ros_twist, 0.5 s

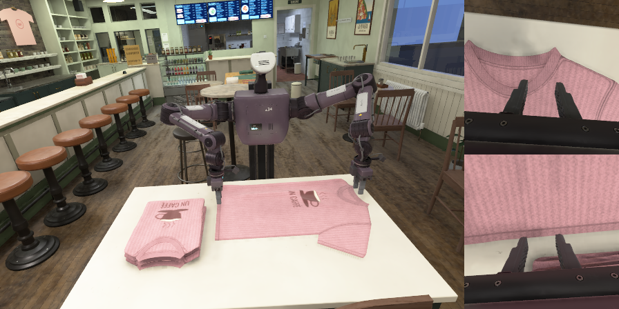R 462 -216 67, 2 0 -100, 100 6 2, 40. L 424 415 76, 1 0 -100, 100 7 1, 40. Base. Camera 1468 -55 752, -91 -8 -42, -5 100 -7

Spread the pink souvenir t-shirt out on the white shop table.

right_twist: {linear: {x: 0.126, y: 0.010, z: -0.042}, angular: {x: 0.00, y: 0.04, z: 0.00}}
right_gripper: {position: 0.040}
left_twist: {linear: {x: 0.121, y: 0.006, z: -0.055}, angular: {x: 0.00, y: 0.02, z: -0.01}}
left_gripper: {position: 0.044}
cmd_vel: {linear: {x: 0.000, y: 0.000}, angular: {z: 0.000}}
